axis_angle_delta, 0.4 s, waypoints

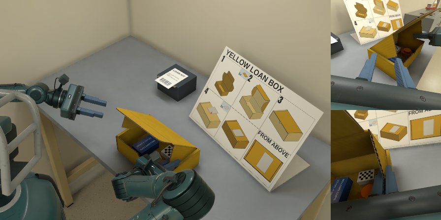R 496 -109 93, 94 0 -33, 0 -100 0, 3. L 453 187 153, 61 -75 -25, -79 -58 -19, 38. Base. Camera -74 -626 1006, 53 52 -67, 70 -71 0

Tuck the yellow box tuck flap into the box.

right position: 0.1 -0.1 -0.2; rotation: -0.10 0.92 -0.39 0.4; gripper: 0.4
left position: 0.8 0.3 2.6; rotation: -0.03 -0.67 -0.74 25.9
base: 0.0 0.0 0.0
